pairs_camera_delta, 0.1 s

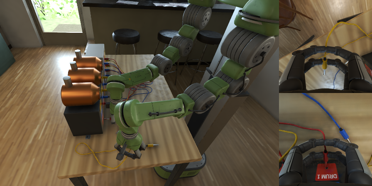R -128 151 801, -9 75 65, 12 66 -74, 0, tips 20 -6 129, 18 3 128, -18 11 129, -18 -11 129. L -41 245 596, -5 73 68, -93 -28 24, 0, tips 18 6 130, 18 -5 130, -18 -13 128, -18 10 128. Base. Camera 672, 6 -75 -66

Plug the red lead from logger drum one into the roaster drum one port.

R: position x=-6 y=+0 z=-1 thumb thumb_x=-1 thumb_y=+19 thumb_z=-15 index index_x=+0 index_y=-27 index_z=-25 middle middle_x=+0 middle_y=-28 middle_z=-23 ring ring_x=+0 ring_y=+29 ring_z=-23 | L: position x=+0 y=+0 z=+0 rotation rx=-0.1 ry=+0.0 rz=+0.0 thumb thumb_x=+0 thumb_y=-19 thumb_z=-16 index index_x=+0 index_y=+30 index_z=-26 middle middle_x=+0 middle_y=+29 middle_z=-21 ring ring_x=+0 ring_y=-29 ring_z=-23 | base forward=+0 left=+0 turn_left=+0.0
